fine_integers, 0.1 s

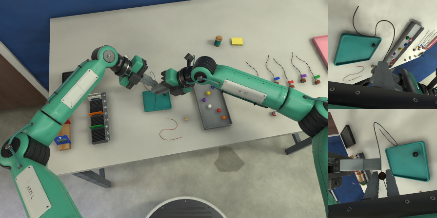R 619 146 87, 2 73 -69, -2 -69 -73, 15. L 647 157 90, -11 -75 -65, 42 -63 66, 0. Camera 204 126 863, 40 -1 -92, -1 -100 0
61889,14649,8660,-23257,280,-161,1508,64674,15686,8958,22581,4366,-3571,0

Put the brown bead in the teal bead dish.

61856,14643,8689,-23254,277,-163,958,64659,15694,8956,22583,4370,-3595,1435
